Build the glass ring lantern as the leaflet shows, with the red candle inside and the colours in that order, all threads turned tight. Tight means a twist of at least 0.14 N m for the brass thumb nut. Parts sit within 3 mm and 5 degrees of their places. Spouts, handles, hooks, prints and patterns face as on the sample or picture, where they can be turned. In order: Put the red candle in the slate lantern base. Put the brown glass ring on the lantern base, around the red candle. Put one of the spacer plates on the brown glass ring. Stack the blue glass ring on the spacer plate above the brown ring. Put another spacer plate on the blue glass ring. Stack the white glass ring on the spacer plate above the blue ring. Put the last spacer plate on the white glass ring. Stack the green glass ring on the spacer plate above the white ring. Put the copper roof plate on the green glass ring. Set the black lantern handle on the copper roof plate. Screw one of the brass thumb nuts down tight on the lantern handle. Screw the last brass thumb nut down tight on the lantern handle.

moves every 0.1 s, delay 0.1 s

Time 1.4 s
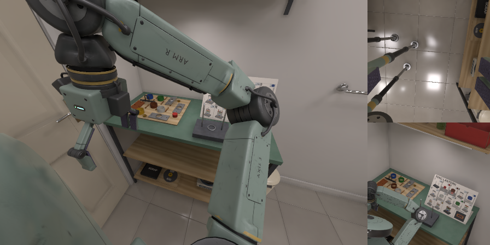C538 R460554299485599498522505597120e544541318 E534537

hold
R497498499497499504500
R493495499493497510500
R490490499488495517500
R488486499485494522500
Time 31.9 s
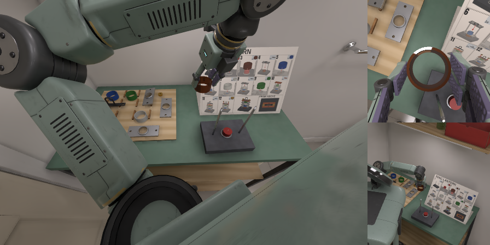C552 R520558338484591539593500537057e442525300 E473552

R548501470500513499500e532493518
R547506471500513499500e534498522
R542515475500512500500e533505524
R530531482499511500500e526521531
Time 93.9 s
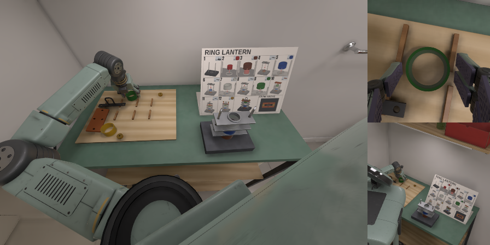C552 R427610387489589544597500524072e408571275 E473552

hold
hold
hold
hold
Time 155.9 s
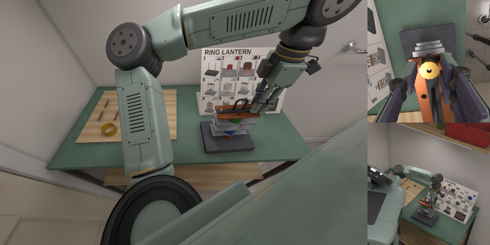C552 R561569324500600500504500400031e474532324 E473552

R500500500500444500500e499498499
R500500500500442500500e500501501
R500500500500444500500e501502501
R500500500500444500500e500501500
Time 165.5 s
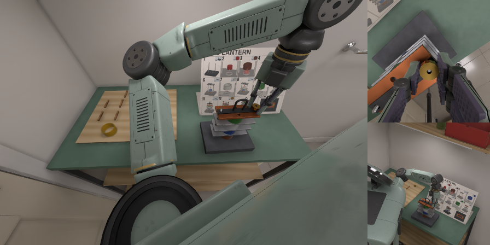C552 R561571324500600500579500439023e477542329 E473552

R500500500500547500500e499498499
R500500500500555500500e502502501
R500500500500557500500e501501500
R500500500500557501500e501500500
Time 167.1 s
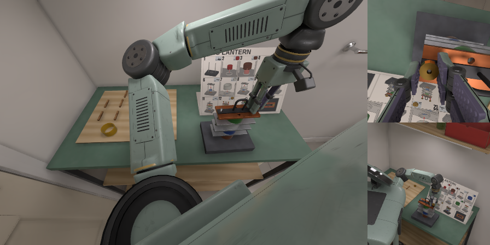C552 R561571324500600500403500477023e477542329 E473552

R500499500500528500500e502502501
R500499500500520500500e500497499
R500499500500518500500e499493497
R500500500500496500500e501502501
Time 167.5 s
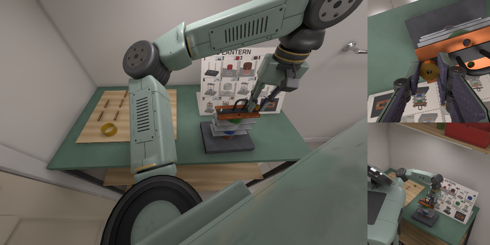C552 R561571324500600500404500526023e477542329 E473552

hold
hold
hold
hold
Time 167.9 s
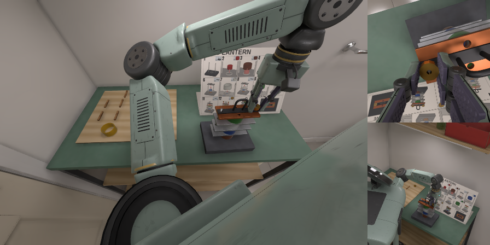C552 R561571324500600500402500520023e477543329 E473552

R500500500500499500490
hold
R500500500500501500500
R500499500500505500500
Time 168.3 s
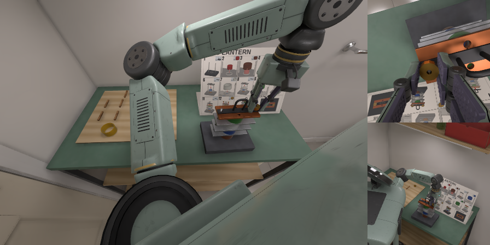C552 R561571324500600500402500520023e477542329 E473552

R500499500500508500500
R500499501500509500500e500498499
R500499501500510500500e499494497
R500499501500510500500e498494497
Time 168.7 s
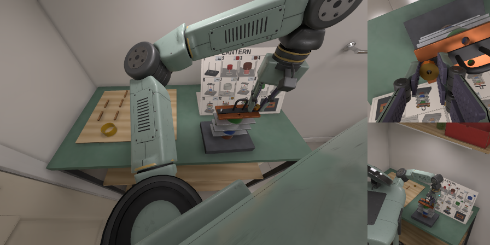C552 R561571324500600500405500530023e477543330 E473552

R500499501500509500500
Re500496498
hold
hold
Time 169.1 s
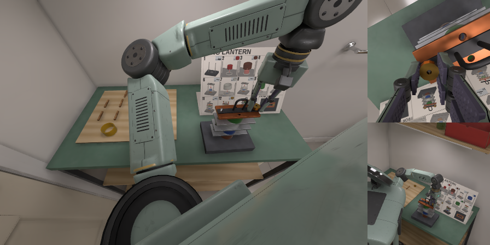C552 R561570324500600499408500539023e477541329 E473552

R501498501501505500500
R501498501501509500500
R501497501500508500500
hold
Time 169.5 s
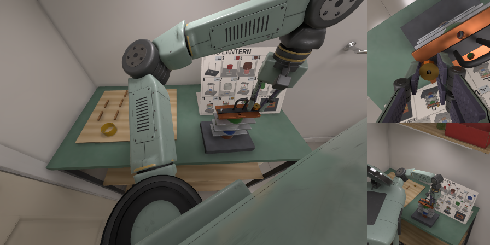C552 R561570324500600500410500545023e477541329 E473552

hold
R500500500500500500500
hold
hold
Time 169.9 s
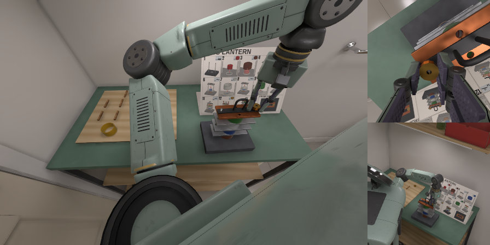C552 R561570324499600499412500547023e477542329 E473552

hold
R500500500500500500510
hold
hold
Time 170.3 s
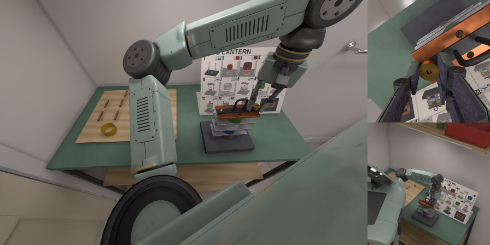C552 R561570324499600499412500547026e477542329 E473552

hold
R500499500
R500491500501500499500
R500480500
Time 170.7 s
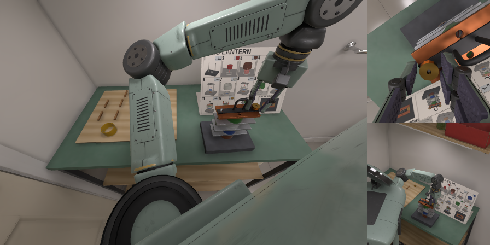C552 R561570324499600499412500547033e477542329 E473552

R497468493500497500500
R491462484500493500500
R479472477500488500500
R467487476500483500500
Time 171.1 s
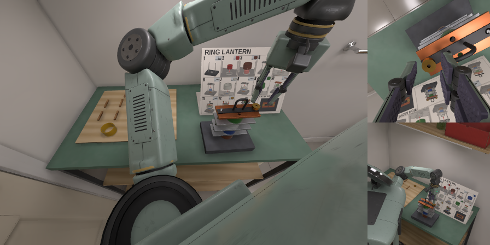C552 R559557320501600500409501541033e477535326 E473552

R460498493500481500500
R457501517500481500500
R458502533499481501500
R460502538499481501500
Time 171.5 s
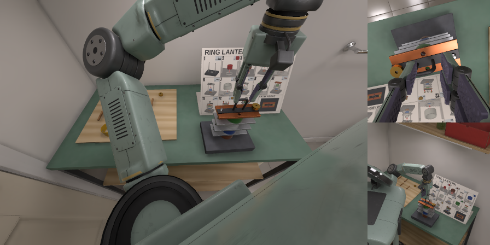C552 R542555320501600500401501515033e462533320 E473552

R460501539500481501500
R460501539501481500500e470499482
R460501539500481500500e472490475
R461501538500481501500e478492479
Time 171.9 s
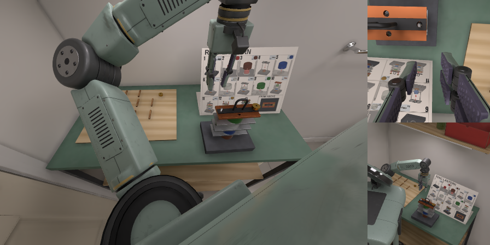C552 R525556337501600500401501487033e449536315 E473552

R461501538501481501500
R461501539501481501500
R461501539501481500500
R461501539501481500500
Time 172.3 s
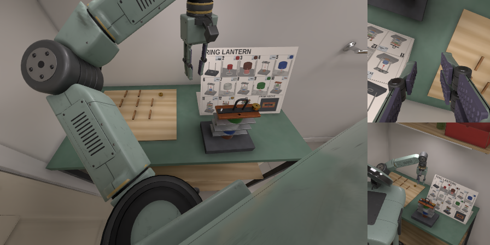C552 R508556353500600500408500460033e441535308 E473552

R462501538501482501500
R461502538501481501500
R461501539501481501500
R461501539501481501500
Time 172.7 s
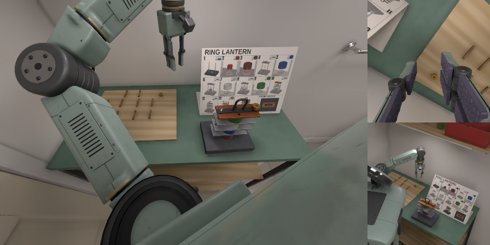C552 R491556369500600500423500436033e439536307 E473552

R463501538501482501500
R462502538501481501500
R464511536501481501500
R469523532501481501500
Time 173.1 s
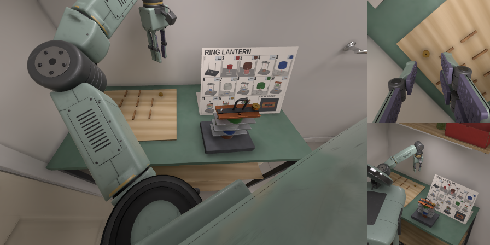C552 R475557385500600500444500417033e443536310 E473552

R479538523501481501500
R491548512501482501500
R497555504501481501500
R500555501501481500500
